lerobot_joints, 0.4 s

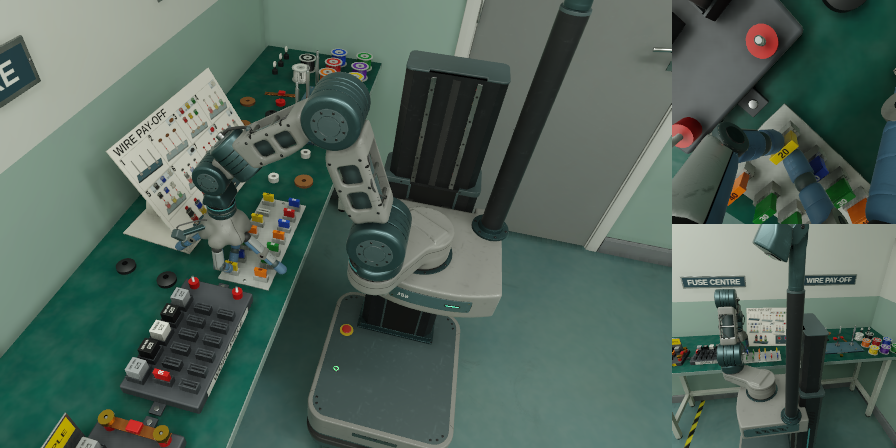R joints 32 58 14 121 0 46 90, 200 -414 43, 0 0 -100, -100 1 0, 7, tips 0 -13 158, 124 0 138, 0 12 158, -124 0 138. Torso joints 522. Base. Camera 839 -46 869, -70 -14 -70, -24 97 5
{"j1.pos": 31.7, "j2.pos": 58.4, "j3.pos": 13.9, "j4.pos": 120.5, "j5.pos": 0.0, "j6.pos": 45.7, "j7.pos": 90.3, "grip.pos": 4, "thumb_x.pos": 0.0, "thumb_y.pos": -13.2, "thumb_z.pos": 157.6, "index_x.pos": 123.9, "index_y.pos": 0.0, "index_z.pos": 138.2, "middle_x.pos": 0.0, "middle_y.pos": 12.4, "middle_z.pos": 158.2, "ring_x.pos": -123.7, "ring_y.pos": 0.0, "ring_z.pos": 138.4, "t1.pos": 522.2, "forward.pos": 0.0, "left.pos": 0.0, "turn_left.pos": 0.0}

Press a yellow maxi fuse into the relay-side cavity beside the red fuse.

{"j1.pos": 30.2, "j2.pos": 56.2, "j3.pos": 8.9, "j4.pos": 115.5, "j5.pos": 0.1, "j6.pos": 55.7, "j7.pos": 94.0, "grip.pos": 0, "thumb_x.pos": 0.0, "thumb_y.pos": 12.9, "thumb_z.pos": 138.7, "index_x.pos": 116.4, "index_y.pos": 0.0, "index_z.pos": 144.7, "middle_x.pos": 0.0, "middle_y.pos": -26.2, "middle_z.pos": 126.0, "ring_x.pos": -116.2, "ring_y.pos": 0.0, "ring_z.pos": 144.9, "t1.pos": 522.2, "forward.pos": 0.0, "left.pos": 0.0, "turn_left.pos": 0.0}
